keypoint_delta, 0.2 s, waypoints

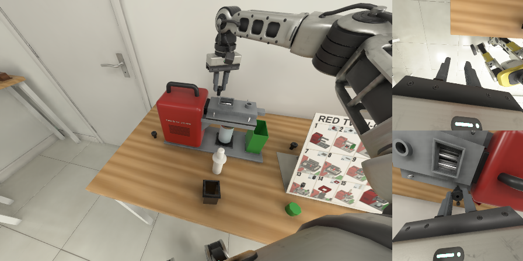R 95 252 498, 0 100 1, -97 0 -24, 24. L -382 155 163, 0 100 0, 91 0 -41, 34. Base. Head -16 45. Camera 512, 0 71 71, 100 0 0

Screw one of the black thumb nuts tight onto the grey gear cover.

R500507500476500494524500506 L500500500 B500500500
